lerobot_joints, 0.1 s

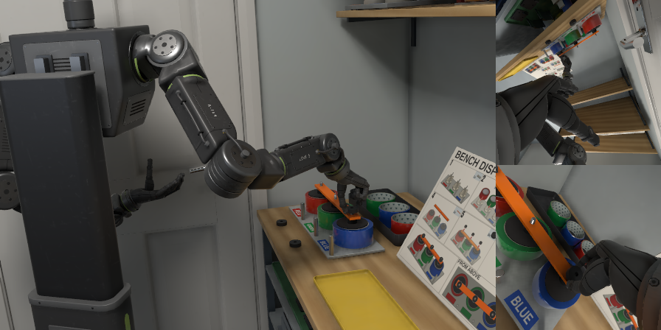R joints -38 30 41 106 29 -55 25, 263 -578 105, 0 0 -100, 71 -70 0, 15, tips 12 20 104, 12 57 105, 5 38 53, -9 35 47, -18 35 43. L joints -21 10 -36 91 137 -60 57, 251 -72 204, 28 -39 88, -1 91 41, 81, tips 13 10 103, 18 -89 104, 3 -90 105, -11 -90 102, -24 -88 86. Torso joints 921. Base. Camera -1088 -735 607, 92 29 -27, 28 -96 -7
{"right_j1.pos": -38.1, "right_j2.pos": 29.7, "right_j3.pos": 41.2, "right_j4.pos": 106.4, "right_j5.pos": 29.2, "right_j6.pos": -55.4, "right_j7.pos": 25.5, "right_grip.pos": 18, "right_thumb_x.pos": 12.5, "right_thumb_y.pos": 19.9, "right_thumb_z.pos": 104.3, "right_index_x.pos": 12.5, "right_index_y.pos": 56.8, "right_index_z.pos": 105.4, "right_middle_x.pos": 5.3, "right_middle_y.pos": 37.6, "right_middle_z.pos": 53.1, "right_ring_x.pos": -8.6, "right_ring_y.pos": 35.5, "right_ring_z.pos": 47.1, "right_little_x.pos": -18.2, "right_little_y.pos": 35.0, "right_little_z.pos": 43.2, "left_j1.pos": -20.6, "left_j2.pos": 10.2, "left_j3.pos": -35.6, "left_j4.pos": 91.3, "left_j5.pos": 137.5, "left_j6.pos": -59.9, "left_j7.pos": 56.6, "left_grip.pos": 100, "left_thumb_x.pos": 12.6, "left_thumb_y.pos": 10.5, "left_thumb_z.pos": 103.3, "left_index_x.pos": 17.7, "left_index_y.pos": -89.1, "left_index_z.pos": 104.2, "left_middle_x.pos": 3.3, "left_middle_y.pos": -89.6, "left_middle_z.pos": 105.2, "left_ring_x.pos": -10.5, "left_ring_y.pos": -90.1, "left_ring_z.pos": 102.1, "left_little_x.pos": -23.6, "left_little_y.pos": -87.9, "left_little_z.pos": 85.7, "t1.pos": 920.6, "forward.pos": 0.0, "left.pos": 0.0, "turn_left.pos": 0.0}

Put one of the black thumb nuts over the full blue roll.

{"right_j1.pos": -38.3, "right_j2.pos": 29.6, "right_j3.pos": 41.2, "right_j4.pos": 106.7, "right_j5.pos": 29.1, "right_j6.pos": -55.4, "right_j7.pos": 25.5, "right_grip.pos": 1, "right_thumb_x.pos": 13.8, "right_thumb_y.pos": 35.0, "right_thumb_z.pos": 100.4, "right_index_x.pos": 14.6, "right_index_y.pos": 41.9, "right_index_z.pos": 101.3, "right_middle_x.pos": 5.3, "right_middle_y.pos": 37.6, "right_middle_z.pos": 53.1, "right_ring_x.pos": -8.9, "right_ring_y.pos": 34.8, "right_ring_z.pos": 47.7, "right_little_x.pos": -17.9, "right_little_y.pos": 35.0, "right_little_z.pos": 43.2, "left_j1.pos": -20.6, "left_j2.pos": 10.3, "left_j3.pos": -35.6, "left_j4.pos": 91.3, "left_j5.pos": 137.5, "left_j6.pos": -60.0, "left_j7.pos": 56.6, "left_grip.pos": 100, "left_thumb_x.pos": 12.6, "left_thumb_y.pos": 10.3, "left_thumb_z.pos": 103.3, "left_index_x.pos": 17.7, "left_index_y.pos": -89.1, "left_index_z.pos": 104.2, "left_middle_x.pos": 3.3, "left_middle_y.pos": -89.6, "left_middle_z.pos": 105.2, "left_ring_x.pos": -10.5, "left_ring_y.pos": -90.1, "left_ring_z.pos": 102.1, "left_little_x.pos": -23.7, "left_little_y.pos": -87.9, "left_little_z.pos": 85.7, "t1.pos": 920.6, "forward.pos": -0.1, "left.pos": 0.1, "turn_left.pos": 0.0}
